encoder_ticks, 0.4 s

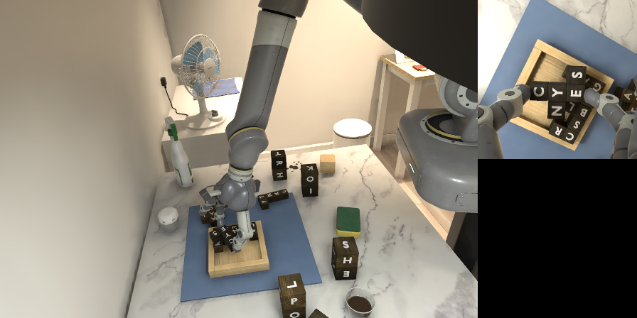R joints 11 44 18 119 -36 5 84, 580 88 96, 25 17 -95, 64 -77 3, 72, tips 0 -49 176, 30 106 171, 0 46 178, -30 108 170. Torso joints 822. Camera 367 671 721, 22 -81 -54, -98 -18 -12
2172,2545,2252,3404,1643,2104,3000,72,0,-49,176,30,106,171,0,46,178,-30,108,170,822

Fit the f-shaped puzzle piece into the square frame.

2396,2660,2494,3319,1493,2316,2610,57,0,-45,175,30,106,171,0,41,177,-30,114,165,822
